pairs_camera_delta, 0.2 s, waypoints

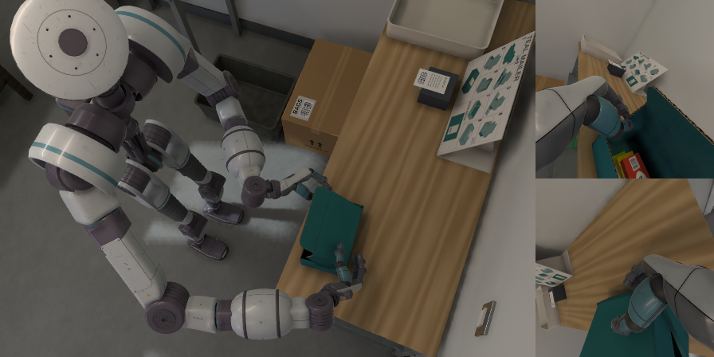R 265 244 1635, 10 -85 52, 66 45 61, 79, tips 22 8 153, 30 108 154, 6 108 154. L 202 56 1714, 84 51 18, -47 85 -21, 0, tips 27 -49 152, 31 -67 155, 6 -63 153. Base. Camera 2535, -11 -35 -93

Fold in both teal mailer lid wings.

R: position x=-7 y=-29 z=+28 rotation rx=-2.6 ry=+6.1 rz=-1.9 grip=+1 thumb thumb_x=-1 thumb_y=-1 thumb_z=+0 index index_x=+0 index_y=+0 index_z=+0 middle middle_x=+0 middle_y=+1 middle_z=+0 | L: position x=+1 y=+1 z=+0 rotation rx=+0.3 ry=-0.1 rz=+0.5 thumb thumb_x=+3 thumb_y=-22 thumb_z=-9 index index_x=-2 index_y=+15 index_z=-6 middle middle_x=+1 middle_y=+7 middle_z=-4 | base forward=+0 left=-1 turn_left=+0.0
